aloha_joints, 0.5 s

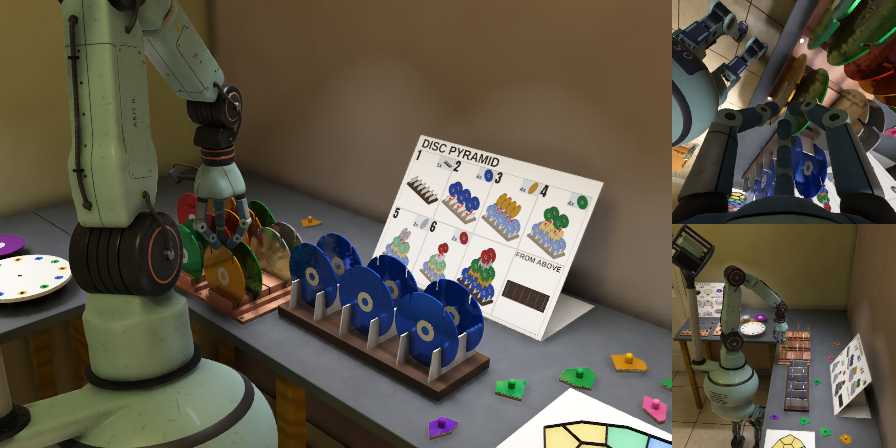R joints 48 -1 133 8 43 22, 195 -230 136, -3 1 -100, 24 -97 -2, 14, tips 0 -15 146, 13 7 147, -13 8 146. Torso joints 257. Base. Camera -989 232 687, 79 -47 -38, -51 -86 1
[0.836, -0.016, 2.328, 0.142, 0.758, 0.392, 0.10, 0.000, -0.015, 0.146, 0.013, 0.007, 0.147, -0.013, 0.008, 0.146, 0.257, 0.000, 0.000, 0.000]

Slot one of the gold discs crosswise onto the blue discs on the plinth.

[0.829, 0.026, 2.351, 0.152, 0.692, 0.386, 0.00, 0.000, -0.008, 0.146, 0.005, 0.003, 0.147, -0.007, 0.004, 0.146, 0.257, 0.000, 0.000, 0.000]
